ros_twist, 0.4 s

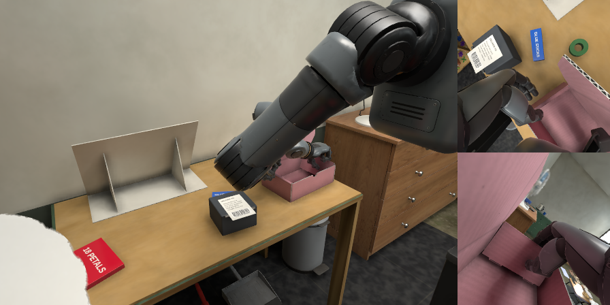R 516 -155 71, 5 -44 -90, 10 -89 44, 21, tips 17 27 123, 25 64 125, 6 65 124, -13 41 58. L 491 90 124, 8 -66 -75, 8 -74 67, 31, tips 17 -23 123, 26 -70 124, 6 -70 124, -13 -40 66. Base. Camera -235 615 592, 82 -40 -41, -45 -89 -3

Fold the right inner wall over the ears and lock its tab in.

right_twist: {linear: {x: 0.000, y: -0.009, z: 0.005}, angular: {x: 0.00, y: 0.00, z: 0.00}}
right_gripper: {position: 0.002}
right_thumb: {thumb_x: 0.004, thumb_y: 0.045, thumb_z: -0.016}
right_index: {index_x: -0.003, index_y: -0.028, index_z: -0.010}
right_middle: {middle_x: 0.000, middle_y: -0.022, middle_z: -0.008}
right_ring: {ring_x: 0.000, ring_y: 0.000, ring_z: 0.000}
left_twist: {linear: {x: 0.000, y: 0.000, z: 0.000}, angular: {x: 0.00, y: 0.00, z: 0.00}}
left_gripper: {position: 0.030}
left_thumb: {thumb_x: 0.000, thumb_y: 0.000, thumb_z: 0.000}
left_index: {index_x: 0.000, index_y: 0.000, index_z: 0.000}
left_middle: {middle_x: 0.000, middle_y: 0.000, middle_z: 0.000}
left_ring: {ring_x: 0.000, ring_y: 0.000, ring_z: 0.000}
cmd_vel: {linear: {x: 0.000, y: 0.000}, angular: {z: 0.000}}
